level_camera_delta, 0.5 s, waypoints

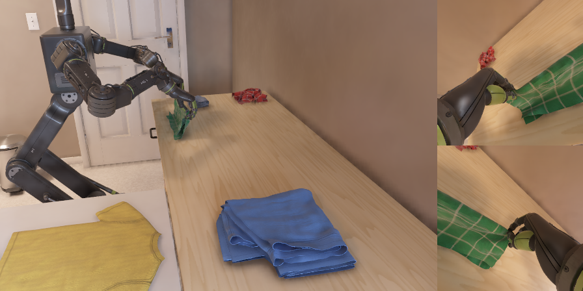R -142 539 1509, 6 100 1, 97 -6 25, 0, tips 22 61 117, 20 73 125, 4 40 121, -13 56 122, -28 58 110. L -212 538 1781, 4 100 3, -96 5 -29, 0, tips 17 -42 126, 22 -55 127, 5 -51 127, -13 -47 122, -28 -49 109. Base. Camera 1423, -1 41 91, 100 2 0

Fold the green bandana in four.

R466460494501502497500t498516489i501484496m501498499r500501500l500501500 L480460497501503497500t504458478i497524489m500514492r500499500l500499500 B500500500
